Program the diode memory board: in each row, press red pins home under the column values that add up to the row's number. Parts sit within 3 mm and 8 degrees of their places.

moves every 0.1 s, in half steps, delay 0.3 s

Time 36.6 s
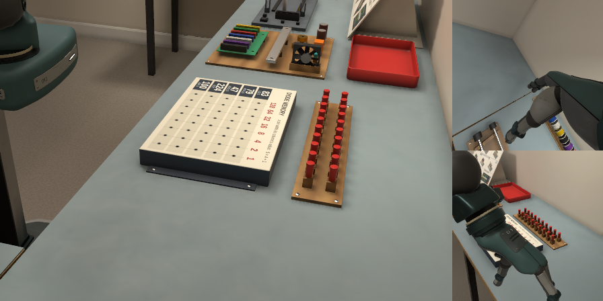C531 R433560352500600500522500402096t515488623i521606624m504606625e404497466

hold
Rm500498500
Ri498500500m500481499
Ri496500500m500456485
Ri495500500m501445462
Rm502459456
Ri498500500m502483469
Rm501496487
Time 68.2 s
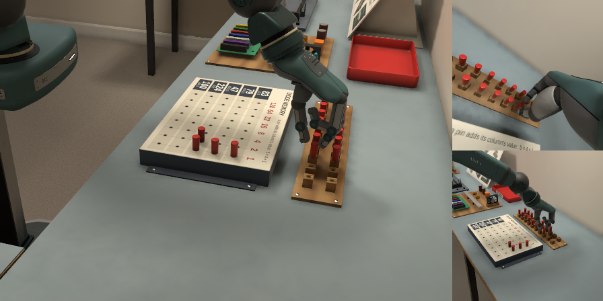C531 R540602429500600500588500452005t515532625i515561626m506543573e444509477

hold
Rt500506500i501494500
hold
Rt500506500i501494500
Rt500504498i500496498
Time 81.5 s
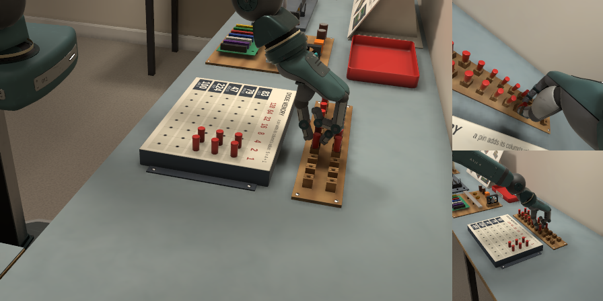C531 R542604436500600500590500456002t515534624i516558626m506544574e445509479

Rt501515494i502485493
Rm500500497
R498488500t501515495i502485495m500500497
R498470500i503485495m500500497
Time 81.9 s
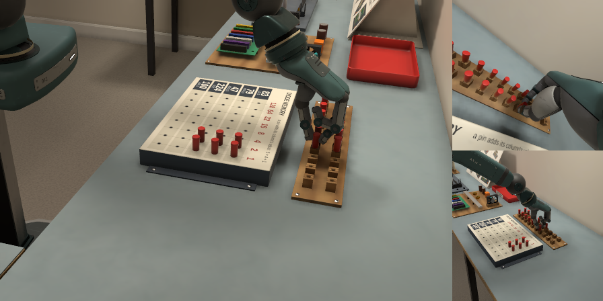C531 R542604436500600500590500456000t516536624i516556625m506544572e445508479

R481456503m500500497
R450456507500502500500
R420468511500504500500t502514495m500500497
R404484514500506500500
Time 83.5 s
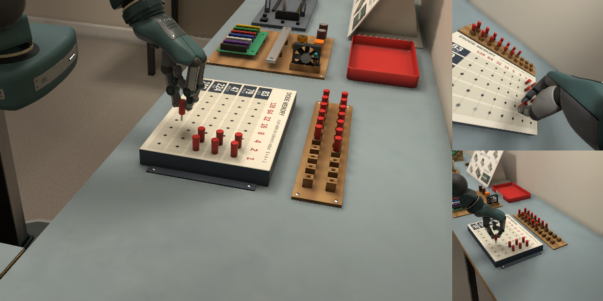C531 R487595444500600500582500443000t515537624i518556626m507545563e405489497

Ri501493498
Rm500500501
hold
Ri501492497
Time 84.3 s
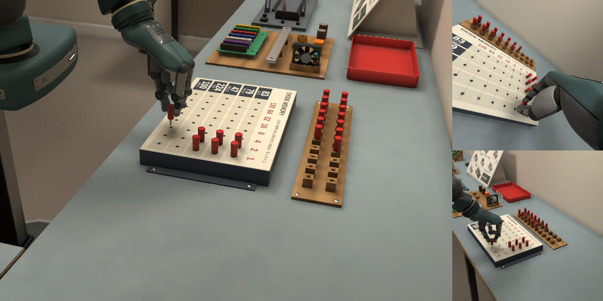C531 R484597444500600500581500442000t517536624i516557626m507545564e403488498

R498512500i502490497
Rt500510497i502489496
Rt500512496i502487495
Rt500513495i502486494
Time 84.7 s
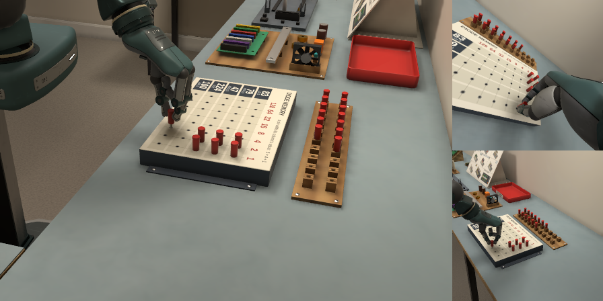C531 R484600444500600500581500442000t517536624i516557626m507545563e405489497

Rt501515495i503485494
hold
R500504500t501521492i504479491
R500508500t501523491i503477490
R500514500i504477489
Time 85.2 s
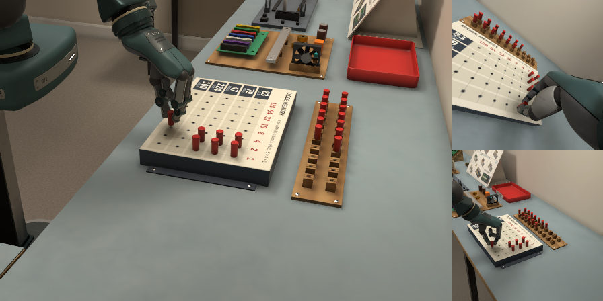C531 R484600444500600500581500442000t517536624i516556625m507545563e405489497

R500522500
R500522500t502523490
R498520500
Ri504478490
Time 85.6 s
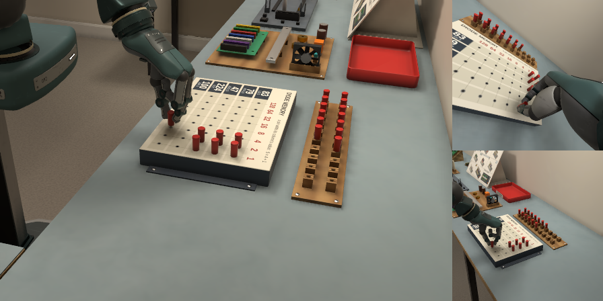C531 R484601444500600500581500442000t516537624i517556625m507545563e406489496

hold
hold
R500508500t500512496i502488496
R500504500t500499500i500499500
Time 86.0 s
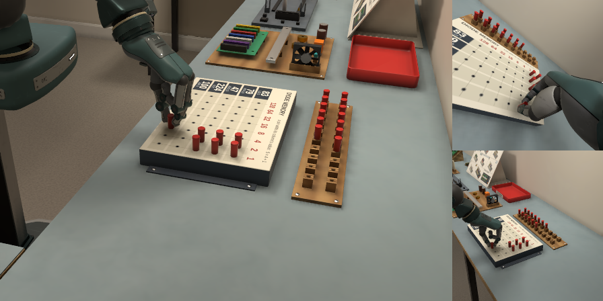C531 R484602444500600499581500442000t517536624i516555625m507545563e407489496

R500502498t500498500i500502500
R500496498t500498500i500502500
R500482498t500499500
R506468499
R531464496500498500500
R563470490500494500500
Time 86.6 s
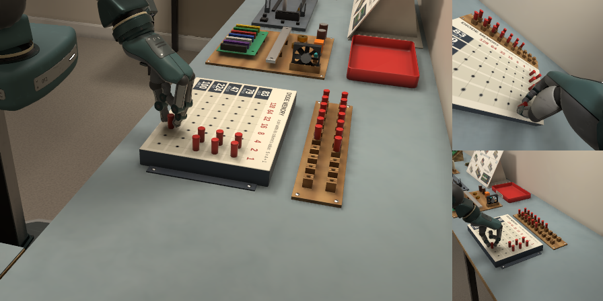C531 R484602444500600500581500442003t517533624i516558625m507545563e406489496

R589484484500490500500t499500500i499502500m500499505
R603494485500490500500m500499504
R610500486500490500500i500503500m500499508
R613502485500490498500t499500500
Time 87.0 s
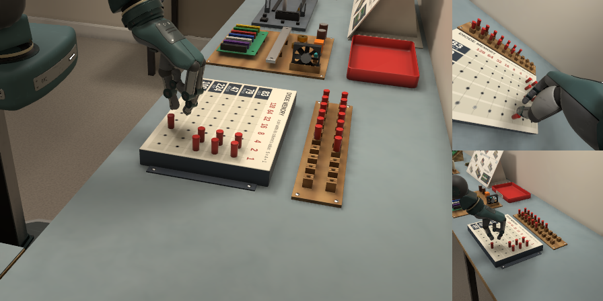C531 R490596443500600500582500443004t517533624i516558625m507545563e407489496

R611500484500492498500i500501500
R611500484500492498500m500500502
R611500484498492498500m500500502
R609502486498492498500m500500502
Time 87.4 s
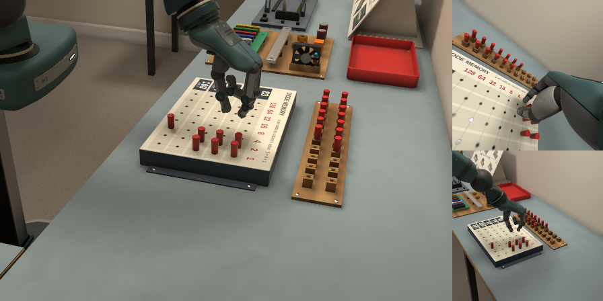C531 R512595440499600500586501450005t516533624i516561625m507543570e422494488

R605504485500494498500m499500502
R594510487500496498500
R571526491500496498500
R544538494
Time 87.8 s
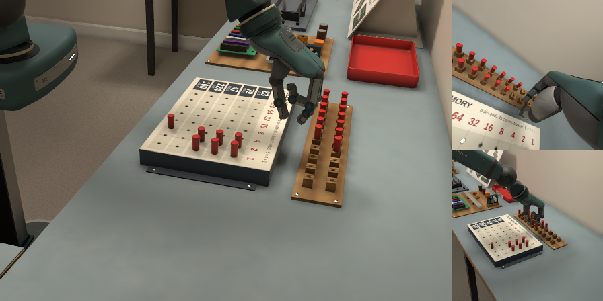C531 R535595436499600500589501455005t515532624i516561625m507543573e437502482

R519538496
R506528499
R500516502
hold
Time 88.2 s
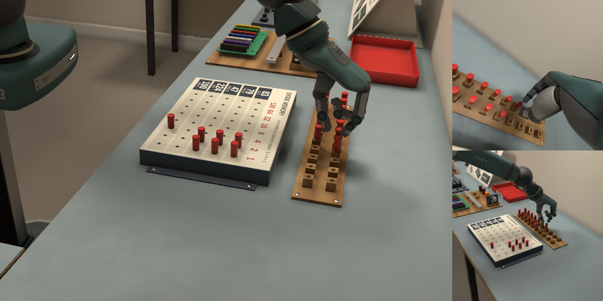C531 R550600434499600500590501457005t515532624i516561625m506543574e449512478

hold
hold
Rt500504500i500495500
hold
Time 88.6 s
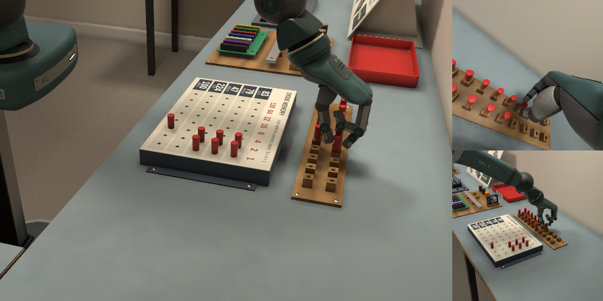C531 R550604434500600500590500457005t515532624i516561625m506543574e451514477

Rt500504500i501495500
Rt500501499i501497499
Rt500507498i501492497m500500498
Rt501513496i502487495m501500497
R500496500t501516495i502486495
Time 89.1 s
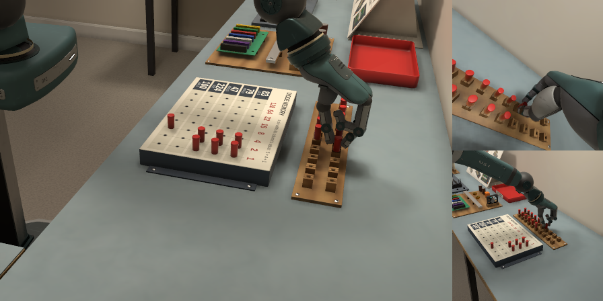C531 R550604434500600500590500457001t515535625i516558626m506543574e451514477

R498478500t502515495i503486495m500500497
R492458500i503485494m500500497
R460454505500502500500i502485494m500500497
R425464508500504500500m500500497
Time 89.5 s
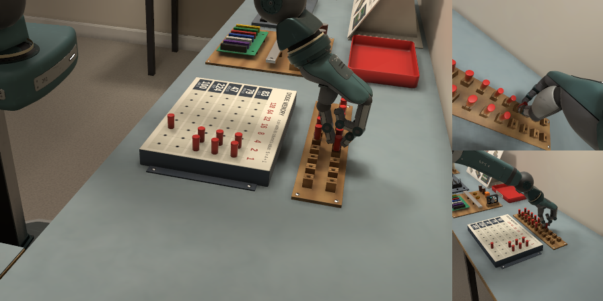C531 R550603434500600500590500457000t515536624i516557625m507543571e451514477

R400478511500506500500
R391492514500506500500m500500497
R390500514500508502500
R388500513500508502500m500500497
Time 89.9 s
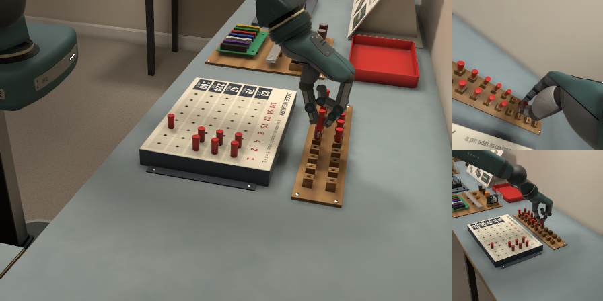C531 R540595435501600500589499455000t515536624i516556625m506543568e443507480

R392500512502508502500
R398500511502508502500
R413504510500508502500m500501499
R429508507500506502500
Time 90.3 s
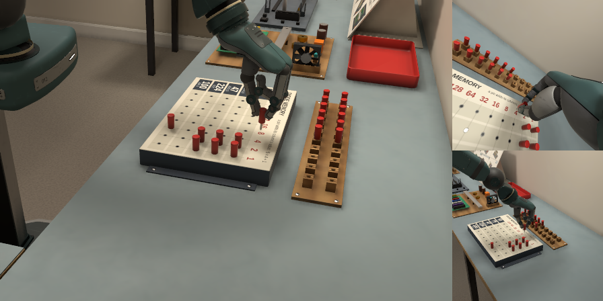C531 R517594438501600500587499450000t515536624i516556625m507544565e427496486

R453514503500504502500
R473516501502504502500
R488512500
R496504499500500500500
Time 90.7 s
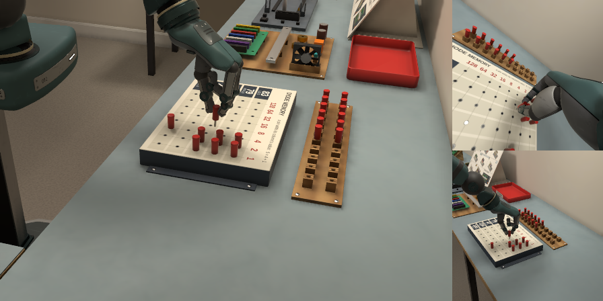C531 R501595440500600500584499446000t515536624i516556625m507545563e415491491

hold
R500500498
hold
R500502500
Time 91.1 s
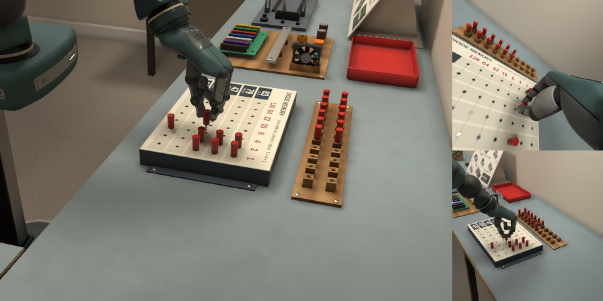C531 R498597441500600500584500445000t515536624i516556625m507545563e414491492

R500506500
R500512500
R500516500
R498514502
R498510502
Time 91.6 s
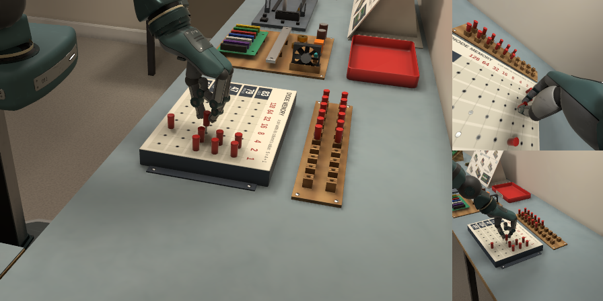C531 R498598441500600500584500445000t515536624i516556625m507545563e414491491

hold
hold
R498508500t503518493i503483493
R500512500t504522491i504478491
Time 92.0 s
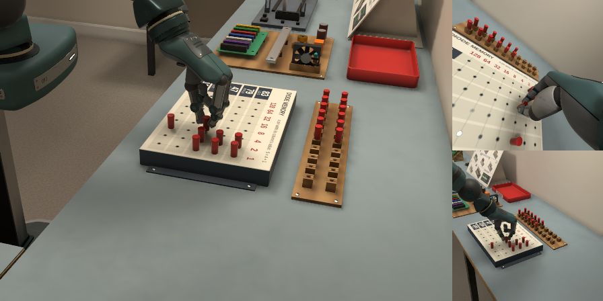C531 R498600441500600500584500445000t515536624i516556625m507545563e415491491

R500518500t504523490i504478490
R500522500
hold
hold
R500510500t503518493i502483493
